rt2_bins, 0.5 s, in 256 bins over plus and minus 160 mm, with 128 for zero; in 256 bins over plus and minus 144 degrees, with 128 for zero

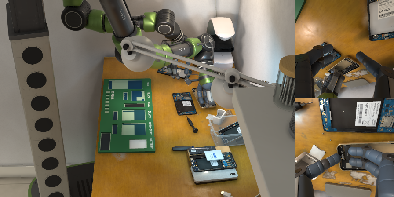R 494 -112 10, 0 -12 -99, 7 99 -12, 13, tips 0 -16 129, 12 15 131, -12 15 131. L 450 57 62, 1 -28 -96, 87 48 -13, 46, tips 0 32 145, 12 -31 146, -12 -31 146. Base. Camera -116 -1398 1054, 23 78 -58, 96 -28 0

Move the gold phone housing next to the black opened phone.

0 128 127 127 128 128 128 255 128 128 128 128 128 128 128 128 128 128 128 128 128 128 128 161 128 128 128 128 128 128 128 128 128 128 128 128
